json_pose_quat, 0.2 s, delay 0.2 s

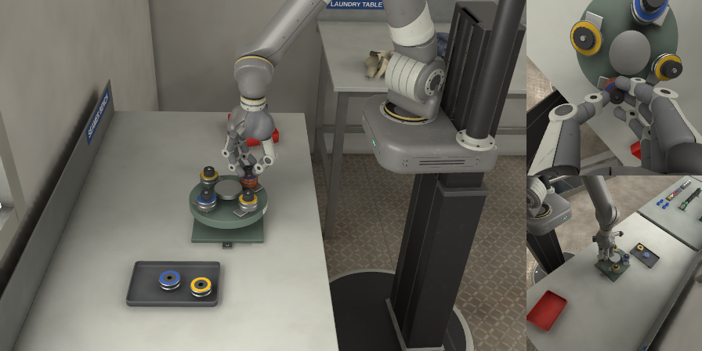R 478 86 140, 2 -2 -100, 83 -55 3, 22, tips 0 -19 175, 30 10 175, 0 26 179, -30 10 175. Camera 547 1301 949, -7 -82 -57, -100 7 2
{"arm": {"position": [0.478, 0.086, 0.140], "rotation": [0.015, 0.881, 0.474, 0.006], "gripper": 0.022, "thumb": [0.000, -0.019, 0.175], "index": [0.030, 0.010, 0.175], "middle": [0.000, 0.026, 0.179], "ring": [-0.030, 0.010, 0.175]}}

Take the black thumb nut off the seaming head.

{"arm": {"position": [0.479, 0.083, 0.140], "rotation": [0.009, 0.611, 0.792, 0.013], "gripper": 0.006, "thumb": [0.000, -0.007, 0.171], "middle": [0.000, 0.007, 0.173], "ring": [-0.030, 0.011, 0.175]}}
